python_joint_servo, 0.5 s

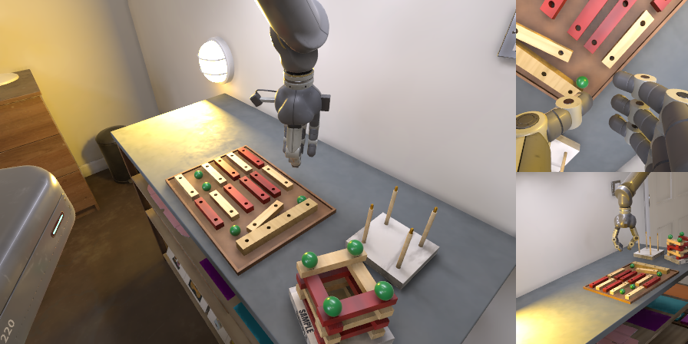R joints -32 46 5 92 -14 46 -37, 554 371 139, 3 7 -100, 46 88 7, 22, tips 0 -23 176, 30 21 178, 0 21 178, -30 21 178. Torso joints 847. Base. Camera 366 -195 531, 12 79 -60, 98 -20 -6
arm.servo_j([-0.567, 0.795, 0.085, 1.600, -0.246, 0.798, -0.643])
arm.gripper.move(0.022)
arm.move_thumb(0.000, -0.023, 0.176)
arm.move_index(0.030, 0.021, 0.178)
arm.move_middle(0.000, 0.021, 0.178)
arm.move_ring(-0.030, 0.021, 0.178)
torso.move(0.847)
base.move(0.000, 0.000, 0.000)

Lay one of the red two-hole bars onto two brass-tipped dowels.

arm.servo_j([-0.852, 0.939, -0.036, 1.389, -0.198, 0.908, -0.150])
arm.gripper.move(0.021)
arm.move_thumb(0.000, -0.024, 0.176)
arm.move_index(0.030, 0.020, 0.178)
arm.move_middle(0.000, 0.022, 0.179)
arm.move_ring(-0.030, 0.020, 0.178)
